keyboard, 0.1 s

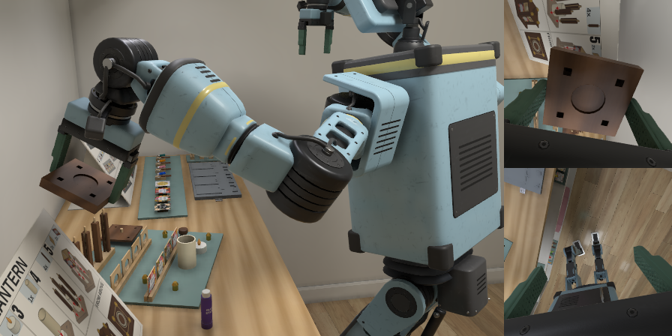R 199 88 1446, 0 100 0, 74 0 67, 110. L -265 249 679, -41 91 10, -90 -42 14, 95. Base. Camera 578, 0 31 95, 100 -1 0

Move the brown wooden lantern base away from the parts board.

L> x10 B 8 -3 -1.9
